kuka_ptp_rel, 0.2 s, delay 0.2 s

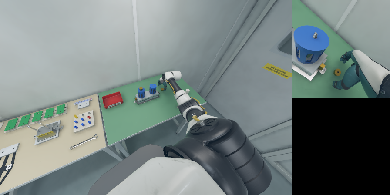R joints 26 38 61 43 -56 -15, 524 -547 52, 0 0 -100, 100 -8 0, 70, tips 15 4 124, 23 90 125, 7 89 125, -10 40 65, -21 39 59. Torso joints 453. Base. Head -34 50. Camera 55 -49 701, 53 -36 -77, -56 -83 0

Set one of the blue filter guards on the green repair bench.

PTP_REL {A1 -1.89, A2 0.52, A3 6.98, A4 -1.48, A5 -3.56, A6 4.91}
GRIP(69.9)
